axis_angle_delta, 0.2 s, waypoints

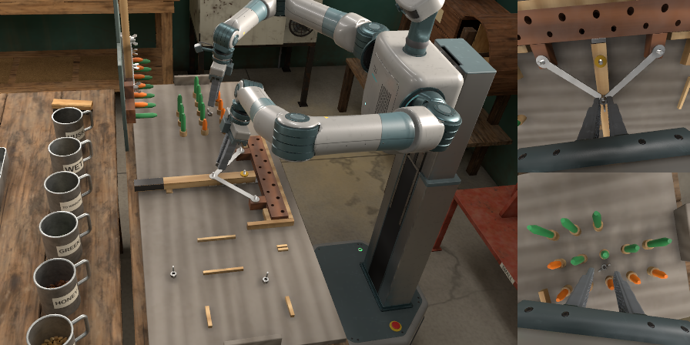R 572 -382 90, 13 -5 -99, -35 -94 0, 42. L 602 -5 100, 27 2 -96, -6 100 0, 15. Base. Camera 861 1321 1204, -21 -74 -64, -97 21 8

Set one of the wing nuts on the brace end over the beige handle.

right position: 0.0 0.0 0.0
left position: 2.2 0.1 -1.5; gripper: 0.0
base: 0.0 0.0 0.0
